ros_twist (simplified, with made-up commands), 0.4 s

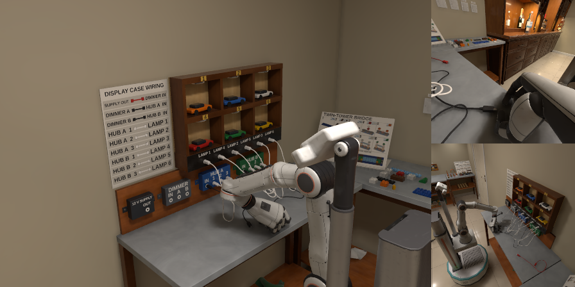R 454 -204 -1, 24 -44 -87, -87 -49 1, 7, tips 25 46 155, 25 86 157, 10 63 93, -14 59 83, -32 58 75. Base. Camera -479 896 835, 73 -62 -31, -66 -75 -4

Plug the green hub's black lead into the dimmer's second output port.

twist: {linear: {x: -0.017, y: 0.033, z: 0.058}, angular: {x: 0.00, y: 0.00, z: 0.00}}
gripper: {position: 0.007}
thumb: {thumb_x: 0.000, thumb_y: 0.000, thumb_z: 0.000}
index: {index_x: 0.000, index_y: 0.000, index_z: 0.000}
middle: {middle_x: -0.003, middle_y: -0.002, middle_z: 0.021}
ring: {ring_x: 0.000, ring_y: -0.002, ring_z: 0.007}
little: {little_x: 0.003, little_y: -0.002, little_z: 0.006}
cmd_vel: {linear: {x: 0.000, y: 0.000}, angular: {z: 0.000}}
